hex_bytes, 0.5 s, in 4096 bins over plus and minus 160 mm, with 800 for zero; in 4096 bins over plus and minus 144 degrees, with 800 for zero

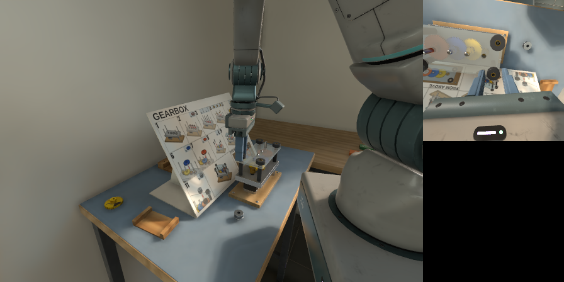R 82 245 513, -1 100 0, -38 -1 -93, 33. Base. Camera 1231, -1 37 93, 100 1 0

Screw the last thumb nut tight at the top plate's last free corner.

8087F48037FE8044F9B3F800800800
